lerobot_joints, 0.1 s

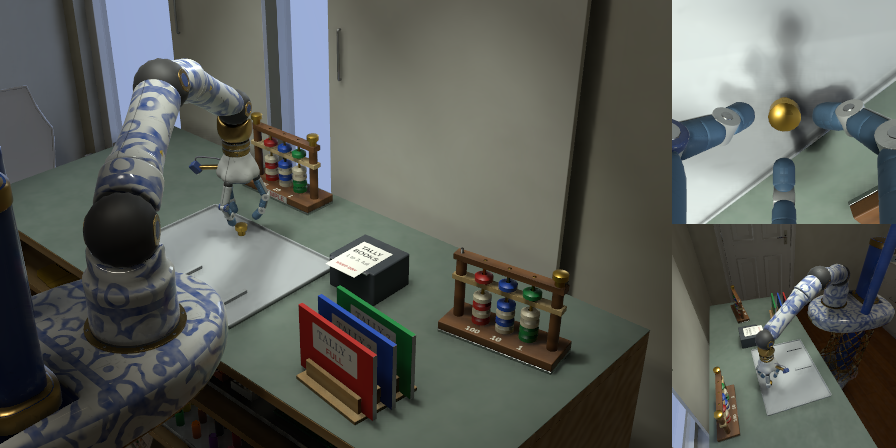R joints -44 66 -19 60 21 57 8, 558 345 56, 0 0 -100, 96 27 0, 48, tips 0 -32 146, 28 16 146, -28 16 147. Torso joints 573. Base. Camera -572 -1082 1029, 62 62 -49, 70 -71 -1
{"j1.pos": -43.7, "j2.pos": 66.1, "j3.pos": -18.8, "j4.pos": 60.3, "j5.pos": 20.9, "j6.pos": 56.7, "j7.pos": 8.1, "grip.pos": 34, "thumb_x.pos": 0.0, "thumb_y.pos": -32.3, "thumb_z.pos": 146.5, "index_x.pos": 27.7, "index_y.pos": 15.7, "index_z.pos": 146.0, "middle_x.pos": -27.9, "middle_y.pos": 16.1, "middle_z.pos": 146.7, "t1.pos": 572.5, "forward.pos": 0.0, "left.pos": 0.0, "turn_left.pos": 0.0}

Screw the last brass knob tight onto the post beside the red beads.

{"j1.pos": -43.6, "j2.pos": 67.7, "j3.pos": -18.4, "j4.pos": 59.7, "j5.pos": 21.1, "j6.pos": 55.6, "j7.pos": 8.2, "grip.pos": 22, "thumb_x.pos": 0.0, "thumb_y.pos": -21.3, "thumb_z.pos": 146.5, "index_x.pos": 18.7, "index_y.pos": 10.7, "index_z.pos": 147.0, "middle_x.pos": -17.9, "middle_y.pos": 10.2, "middle_z.pos": 146.7, "t1.pos": 572.5, "forward.pos": 0.0, "left.pos": 0.0, "turn_left.pos": 0.0}
